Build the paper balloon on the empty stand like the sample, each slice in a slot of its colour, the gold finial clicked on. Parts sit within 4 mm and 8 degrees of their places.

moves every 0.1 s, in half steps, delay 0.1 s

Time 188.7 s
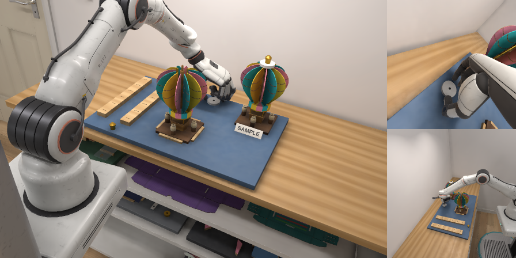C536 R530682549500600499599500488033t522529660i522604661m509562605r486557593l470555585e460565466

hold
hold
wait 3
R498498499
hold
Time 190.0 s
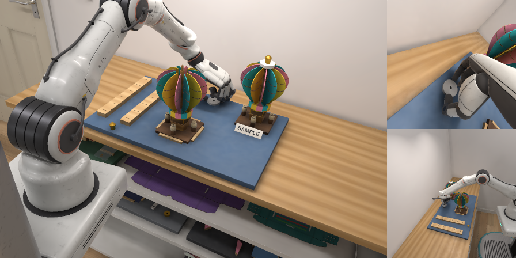C536 R530683549500600499599500488026t523533656i523600657m509562605r486557593l470555585e460565467

Ri501495500
Rt499497503i500499500
Rt499500502i500498499m500500499r500500499l500500499
Rt499503501m500500495r500500496l500501497
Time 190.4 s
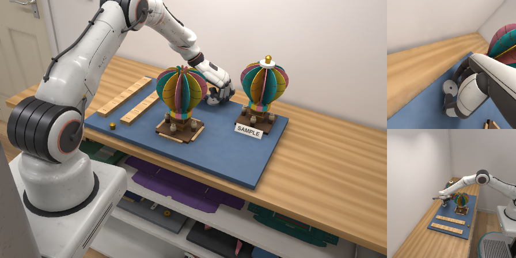C536 R530683549500600499599500488026t523532656i524597657m509562605r486557593l470555585e461565467

R500494498t500504499l501500496
R500490498t501505497i501496499m500500495r500500496l501501496
R500484498m500500496r500500496l501501496
R500482498t501505498i501494499m500500496r500501496
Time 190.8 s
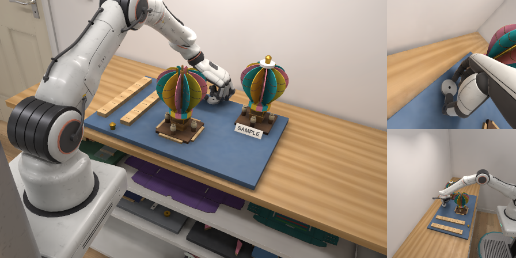C536 R530682549500600499599500488024t523535655i524597656m509562599r486557589l470556580e460565467

R500478498t501505498i501493498m500500496r500501496l500501497
R500478498t500505498m500500496r500501496l500501497
R500478498t500503499i500496499m500500496r500501496l500501497
R500478498m500501497r499502498
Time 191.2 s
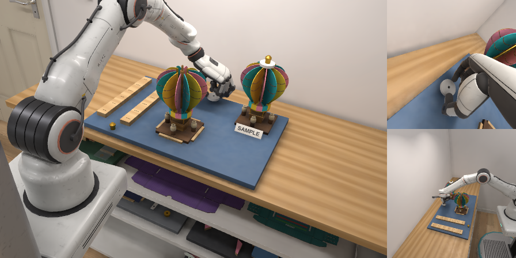C536 R530678549500600499599500488024t524534655i524596656m509562594r486558584l470558576e460563465

R500486498m500501500r499501500l501500500
Rt500503499m500500502
Rr500500501l500500501
hold
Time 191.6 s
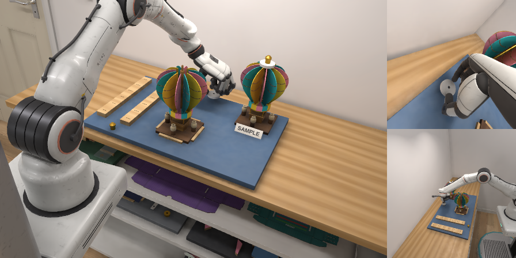C536 R530676549500600499599500488024t524534655i524596657m509563594r486559583l470558575e460562465

R500496498500498500500
R495484497500490502500
R486466495499480504500
R477438491496466507500r500500501l501500501
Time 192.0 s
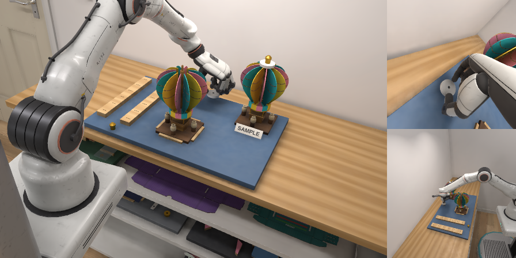C536 R529674549499600498600501493024t524534655i524596657m509563594r486559583l469558576e459560464

R469416485494452510500t500504499i501496498r500501500l501500500
R469402477494440510500t500505499i501495498m500500498r500501499l501500499
R472402470496438509500i501494498m500501497r500501497l500501497
R477406465496440509500t500506498m500501496r500501497
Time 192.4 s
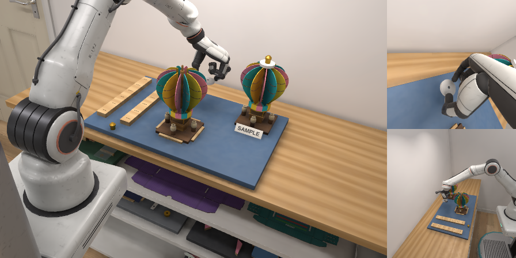C536 R523656545494600493595508531024t524534655i524595656m509563593r486560583l469558575e456545453

R481414459498444509500t500507498i501493497r500501497l500501498
R481424457500448506500m500500498
R479426452501450504500
R476430446501450504500
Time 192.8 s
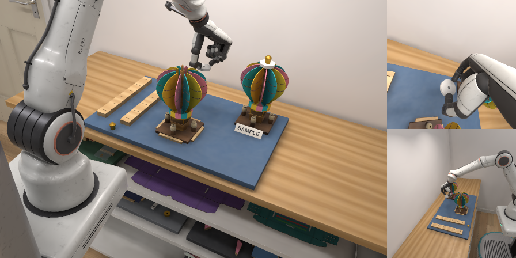C536 R518638537494599489573512567024t523534655i524595656m509564590r486561580l469559573e453532436

R473436443501450504500
R472438439503452503500
R469444436505452503500
R467450434507454502500
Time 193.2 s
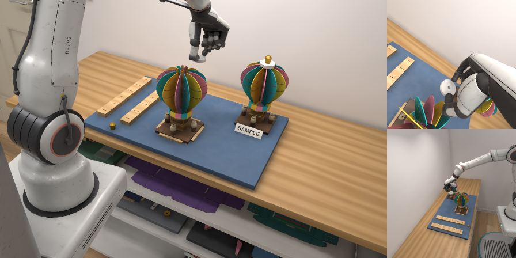C536 R512625524498599489544510589024t523534655i524595656m509563589r486561580l469559573e447524421

R461456429507452502500
R461460427507454504500
R462468433509458504500
R470476446507464504500
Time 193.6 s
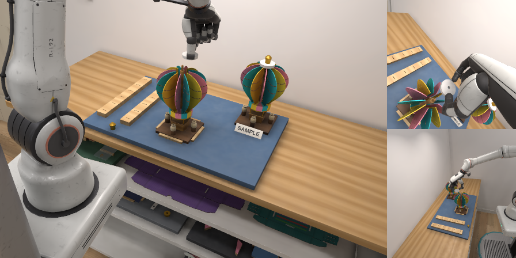C536 R505616510501600496511504599024t523534655i524595656m509563589r486561580l469559573e440520407

R478486462503474505500
R488494478501486504500
R494498491
Rt499505499i501494498m500501499r499501499l500500499
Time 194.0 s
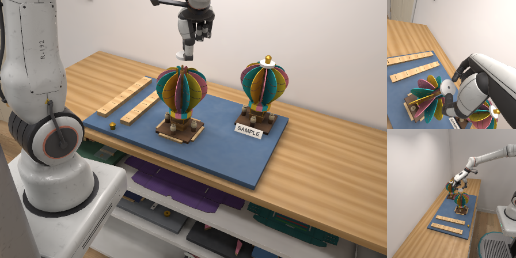C536 R500613504501600500494500600024t523534655i524595656m509563589r486561580l469559573e436519401

R500500498499500502500t500503499i501497499m500500501r499500500l501500500
Rm500499503r500499502l501499502
Rm500499504r500499503l501499503
Rm500499503r500499503l501499503
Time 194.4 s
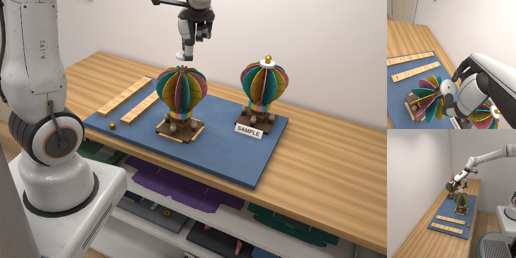C536 R500613503500600499494501600024t523534656i524595656m509563591r486560581l469559574e436519402

Rm500500502
hold
hold
R497504497
R497512495
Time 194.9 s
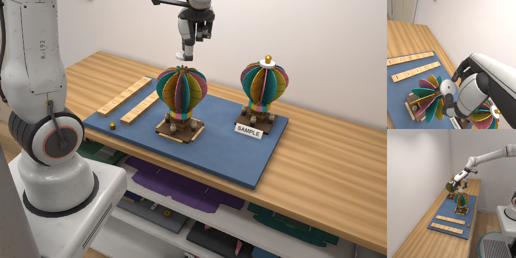C536 R500613503500600499494501600024t523534656i524595656m509563594r486559584l469558576e437519402

R496520493
R496520493
R497516495
R499510496
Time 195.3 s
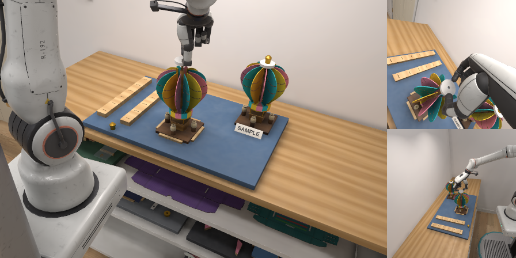C536 R499617502500600499494501600024t523534656i524595656m509563594r486559584l469558576e437519402

R500506498
R500502498
R498506499
R500508498
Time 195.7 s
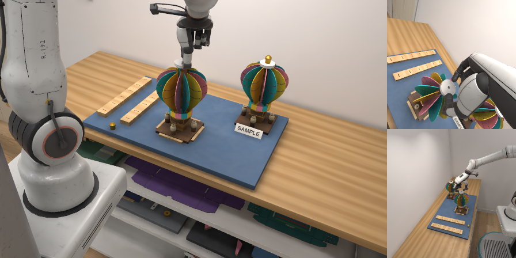C536 R499619502500600499494501600024t523534656i524595656m509563594r486559584l469558576e437519402

hold
hold
hold
R500506498
R500510498
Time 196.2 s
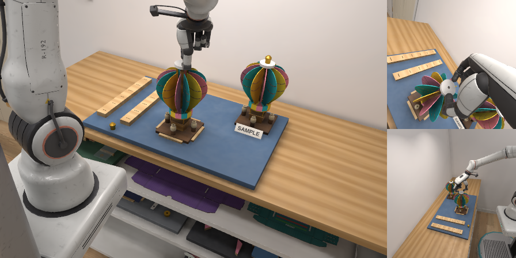C536 R499620502500600499494501600024t523534655i524595656m509563594r486559584l469558576e437519402

R500512498
R500512498
R498510499
R498506499
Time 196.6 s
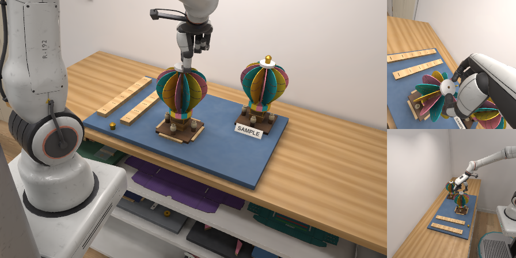C536 R499623502500600499494501600024t523534655i524595656m509563594r486559584l469558576e438519403

hold
hold
hold
Rt500502499i500498499
R500496498t499500500i500499500
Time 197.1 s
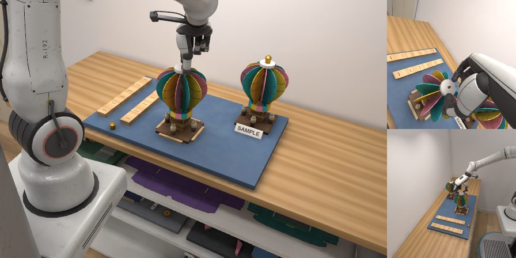C536 R499624502500600499494501600024t523534655i524595656m509563594r486559584l469558576e438519403

Rt500499500i500501500
Rt500498500i500502500
Rt500497500i500503500
R500496500t496494507i498508505m500499505r500499503l500499502
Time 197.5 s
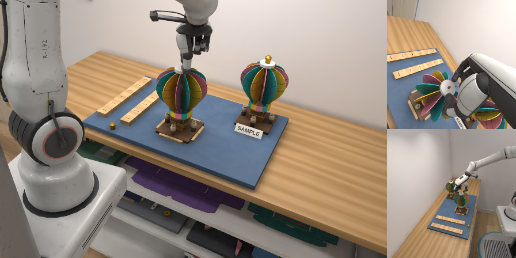C536 R499623502500600499494501600025t523533655i524596656m509563594r486559584l469558576e438519403

R500490500t499497504m500499508l500500504
R500482498t500499503m500500508l500501504
R500476498t501501500m500500506r500500503l500500504
R500472498
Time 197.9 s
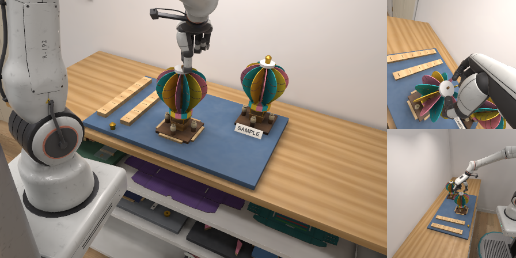C536 R499621502500600499494501600033t521529660i522604661m509562601r486558587l469558579e437519403

R500476498m500500502r500500503
R500482498r500500503l501499502
Rm500500501r500500503
Rr500500503
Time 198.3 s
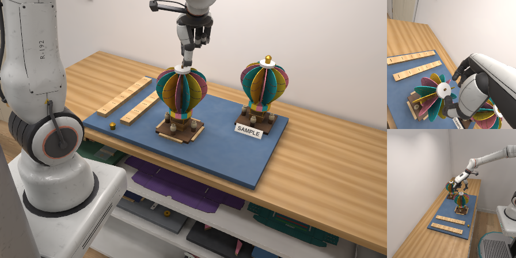C536 R499617502500600499494501600032t522529660i522604661m509562605r486558590l469557582e436519401

Rr500499502l501499501
Rr500499502l501499501
hold
Rt501496504i499505506
R500498500t503484513i498519514
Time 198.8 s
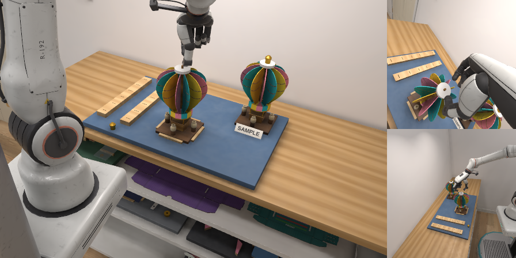C536 R499616502500600499494501600032t522529660i522604661m509562605r486557594l470555584e436519401

Rt500469516i499534515
Rt495463510i501534508
Rt499474502i501519501
Rt500487498i501509498
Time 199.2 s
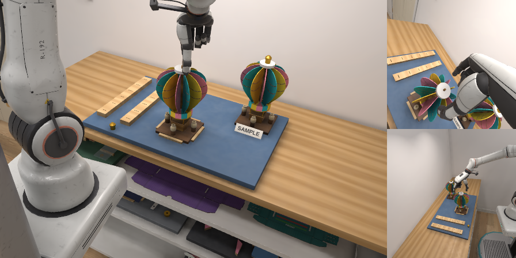C536 R499616502500600499494501600082t521498677i521640678m509562605r486557594l470555585e436519402

hold
Rt500498499
hold
Rt500499500
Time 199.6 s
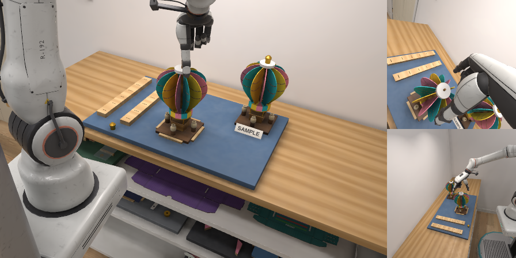C536 R499616502500600499494501600099t521485675i522648676m509562605r486557594l470555585e436519401

hold
hold
hold
hold
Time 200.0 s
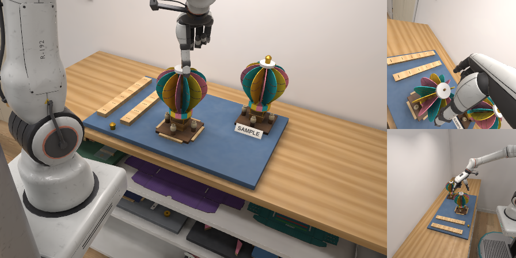C536 R499616502500600499494501600100t521484675i522649676m509562605r486557594l470555585e436519401

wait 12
R492496500500504500500t500505501i500488502
R482496501498510500500t500510501i500482502
R468494504494516500500t500511501i500483501
R458494506491522498500t500513500i500487500
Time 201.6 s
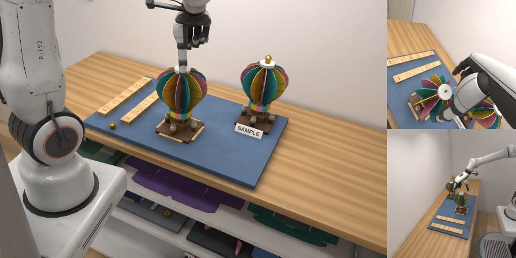C536 R497616502499600498499502600084t522492676i522634678m509562605r486557594l470555585e435519400

R452498506491528498500t500512500i500487500
R450504505492530500500t500512500i500487500
R450510505494530501500t500513500i500487500
R452516506494528501500t500512500i500488500
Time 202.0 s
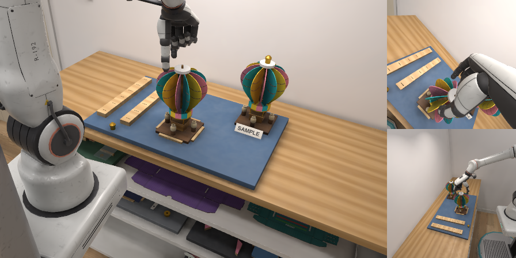C536 R486616503499600491520509597061t522507677i522617678m509562605r486557594l470555585e430518395

R453520504494528501500t500511500i500488500
R453522504496530501500t500511500i500488500
R455524501496530501500t500510500i500490500
R455528501496530501500t500510500i500496500
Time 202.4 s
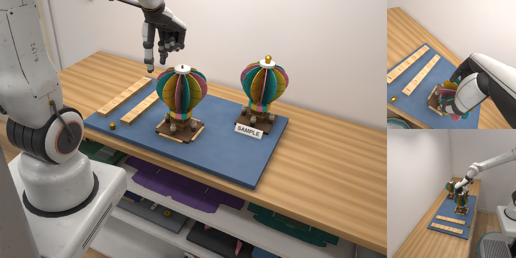C536 R476621504496599488541513590039t522522677i522602678m509562605r486557594l470555585e428518392

R459532500498530500500t500510500i500497500
R460534498498530500500t499500500i499500500
R462534497498530500500t500502499i500494499m500500499r500500499l500500499
R464536497498530500500t500502500i500498500m499500500r500499500l501500500
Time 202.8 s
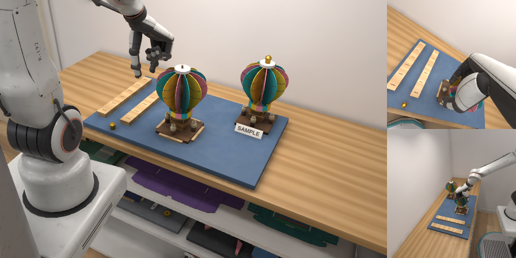C536 R467628504493599487561514578029t521529677i522598678m509562605r486557594l470555585e428518392

R467538494500532500500t500505500r500500501l500500501
R467540494500532500500m500500501r500500501l500500501
R469540493500532498500t500501500
R469540491501532498500t501504499i500495499m500500499r500500498l500500498
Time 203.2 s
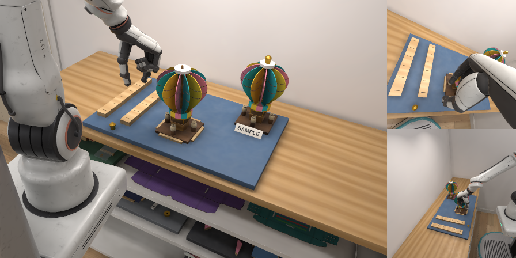C536 R460637503491599488578514561024t521534676i522597678m509562605r486557594l470555585e429518396

R469540491501532498500t500502500i499500500m500501500r500500499l501500500
R470542489501532498500i499499500l501500500
R471542491501532498500t500504499i500496499m500500498r500501498l501501498
R473542490501532498500t500501500i500501500m500500501r500500501l500500501
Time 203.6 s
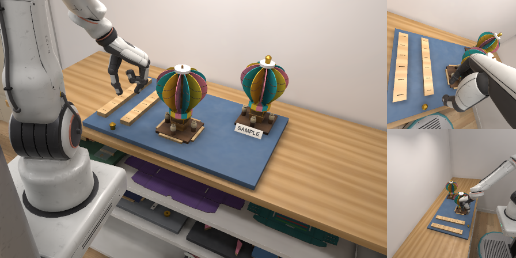C536 R453646501492599492591511541022t521536676i521596678m509562605r486557593l470555584e429519402

R473542490503532495500l500500501
R470542489503532495500
R470542487501532496500
R470542489500532494500
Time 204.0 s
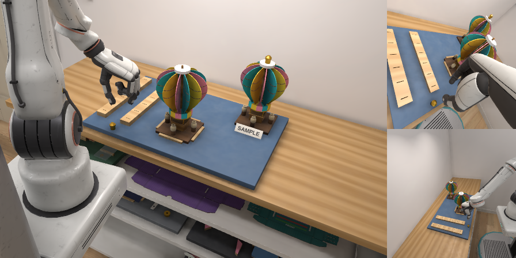C536 R447655500494600496598506517021t521537676i522597678m509562606r486557594l470555585e428520412

R470542489502530493500
R470542489503528495500
R477540489501524496500
R485538491500518498500
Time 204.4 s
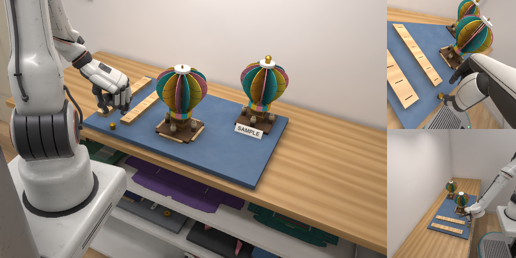C536 R441664498499600499600500495022t521537676i522597678m509562606r486557594l470555585e423524424

R492530494500510500500
R499516496
R501506498
hold
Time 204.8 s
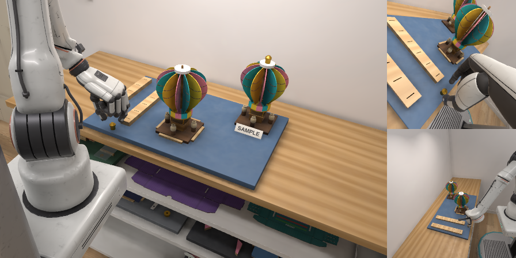C536 R439670497501600499599499488022t521537676i522597678m509562606r486557594l470555585e420527431

R501498498500500500500
hold
R500500500t500502500i500498500
R500510500t500504500i500496500
R498518499
R500522498t500503500i500496500
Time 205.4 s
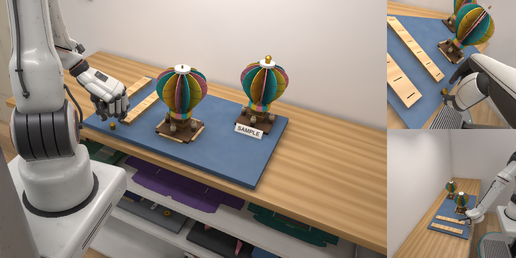C536 R439671497501600499599499488019t522538676i522595678m509562606r486557594l470555585e420527432

R500520500t500503500i500496500
R501514498i500496500
R501504498t500503500i500495500
Rt500503500i500495500
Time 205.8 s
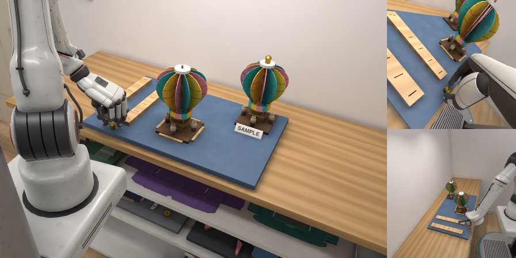C536 R438675497501600499599499488013t522542676i522591678m509562606r486557594l470555585e419529436

Rt499503500i500495500
Rt499503500i500495500
Rt499503500i500495500
Rt500502500i500497499m500500499r500500499l500500499
